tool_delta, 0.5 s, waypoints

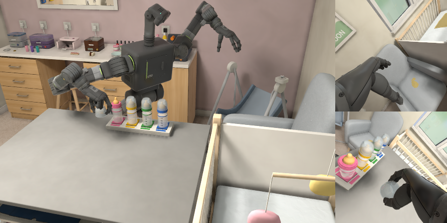R -331 673 1267, 0 100 -1, 99 0 -15, 46, tips 15 16 124, 24 77 126, 6 78 125, -10 42 56, -22 42 51. L 328 501 1649, 14 98 -11, -77 18 62, 96, tips 15 12 123, 21 -106 124, 4 -106 125, -13 -107 122, -28 -104 102. Base. Camera 848, -1 47 88, 100 2 0

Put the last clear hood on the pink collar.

R631519466500501440486t502526494i499486498m500487497r500500500l501500500 L500500501 B500500500
